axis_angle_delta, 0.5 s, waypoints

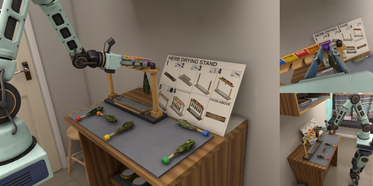R 630 106 281, 94 -19 -29, -20 -98 -1, 24. Base. Camera -26 -653 529, 60 72 -36, 74 -67 -10

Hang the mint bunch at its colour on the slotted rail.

position: -4.5 -0.4 0.8; rotation: 0.60 -0.07 -0.79 9.4; gripper: 3.4
